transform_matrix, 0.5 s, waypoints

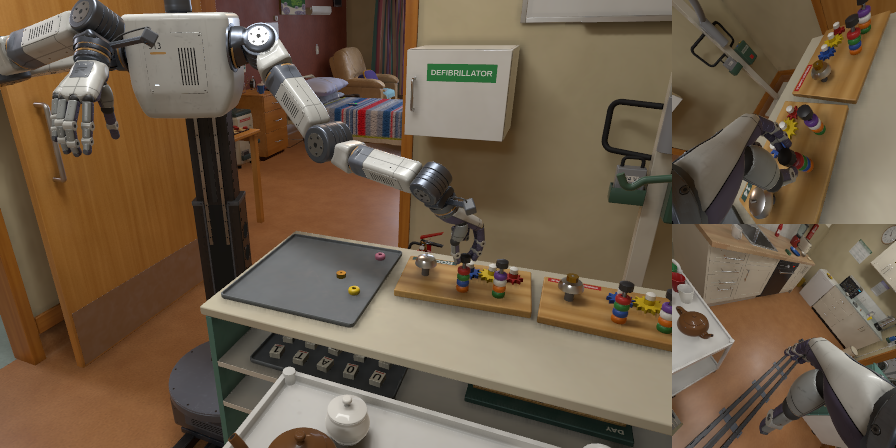R 625 20 448, 0 0 -100, 100 0 0, 96, tips 15 -12 123, 21 106 124, 4 106 125, -13 107 122, -28 104 102. L 429 738 116, 1 0 -100, 53 -85 1, 29, tips 15 -24 125, 24 -69 125, 7 -69 125, -10 -41 64, -22 -40 58. Base. Camera 1474 485 640, -92 -5 -39, -4 100 -2
right matrix: 0.000 1.000 0.001 0.625 1.000 0.000 -0.001 0.020 -0.001 0.001 -1.000 0.448; gripper: 0.096; thumb: 0.015 -0.012 0.123; index: 0.021 0.106 0.124; middle: 0.004 0.106 0.125; ring: -0.013 0.107 0.122; little: -0.028 0.104 0.102
left matrix: 0.851 0.526 0.009 0.429 0.526 -0.851 0.000 0.738 0.008 0.005 -1.000 0.116; gripper: 0.029; thumb: 0.015 -0.024 0.125; index: 0.024 -0.069 0.125; middle: 0.007 -0.069 0.125; ring: -0.010 -0.041 0.064; little: -0.022 -0.040 0.058
base: 0.000 0.000 0.000

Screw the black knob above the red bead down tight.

right matrix: 0.000 1.000 0.000 0.624 1.000 0.000 0.000 0.021 0.000 0.000 -1.000 0.448
left matrix: 0.809 0.587 0.002 0.428 0.587 -0.809 -0.005 0.738 -0.001 0.005 -1.000 0.117; gripper: 0.028; thumb: 0.015 -0.027 0.125; index: 0.024 -0.066 0.125; middle: 0.007 -0.066 0.125; ring: -0.010 -0.040 0.066; little: -0.021 -0.039 0.060
